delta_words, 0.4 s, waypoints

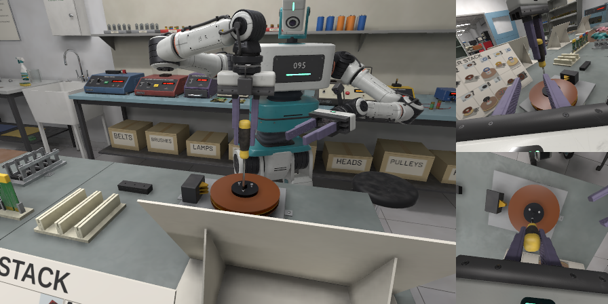R 40 238 602, -1 100 1, 99 1 -14, 29. L 192 253 655, -82 16 -55, -54 10 84, 52. Base. Camera 463, 0 41 91, 100 1 0

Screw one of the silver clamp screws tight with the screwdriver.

R left 1 down 2 near 1 cw 55 close 9 L right 0 tipaway 0 B500500500
